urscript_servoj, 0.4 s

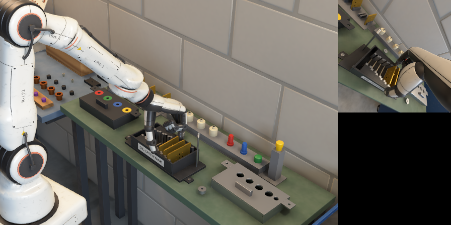R joints 10 3 134 -70 16 54, 538 -135 76, -5 -24 -97, 98 -22 0, 64, tips 22 7 177, 22 123 178, 9 62 105, -14 57 94, -30 56 85. Torso joints 505. Base. Camera -577 -896 1059, 69 47 -54, 57 -82 2
servoj([0.1819, 0.0445, 2.3454, -1.2181, 0.2751, 0.9502])
rq_move(135)
set_thumb([0.022, 0.007, 0.177])
set_index([0.022, 0.123, 0.178])
set_middle([0.009, 0.062, 0.105])
set_ring([-0.014, 0.057, 0.094])
set_little([-0.030, 0.056, 0.085])
set_torso([0.505])
set_base([0.000, 0.000, 0.0000])

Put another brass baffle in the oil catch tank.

servoj([0.1833, 0.0280, 2.3257, -1.0963, 0.2917, 0.8140])
rq_move(123)
set_thumb([0.022, 0.010, 0.177])
set_index([0.021, 0.134, 0.177])
set_ring([-0.014, 0.056, 0.093])
